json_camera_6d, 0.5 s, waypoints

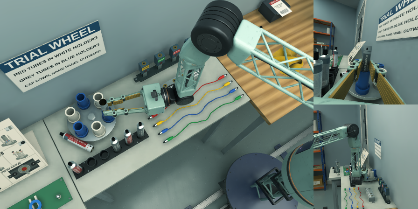R -211 16 1159, -97 19 -12, -22 -90 38, 29. Base. Camera 2099, 4 -39 -92
{"arm": {"position": [-0.211, 0.016, 1.159], "rotation": [0.032, -0.392, -0.920, -0.223, -0.900, 0.375], "gripper": 0.029}, "base": [0.000, 0.000, 0.000]}

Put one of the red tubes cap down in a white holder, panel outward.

{"arm": {"position": [-0.211, 0.016, 1.159], "rotation": [0.033, -0.393, -0.919, -0.224, -0.899, 0.377], "gripper": 0.044}, "base": [0.000, 0.000, 0.000]}
